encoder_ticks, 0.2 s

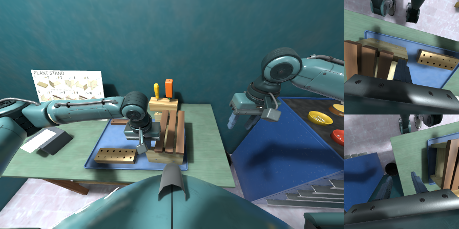R joints 91 62 -81 124 96 -98 64, 366 -236 246, 0 1 -100, 2 100 1, 50. L joints 76 36 -85 124 78 -93 86, 344 94 150, 2 -1 -100, 3 100 -1, 0. Torso joints 407. Base. Head 0 45. Camera 109 0 557, 71 0 -71, 0 -100 0
3089,2750,1125,3459,3146,938,2773,50,2918,2456,1082,3457,2936,989,3021,0,407,0,0,2048,2047,2561

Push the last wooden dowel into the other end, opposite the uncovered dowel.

3090,2747,1126,3453,3147,936,2771,50,2894,2455,1061,3445,2912,1008,3014,0,405,0,0,2048,2048,2561
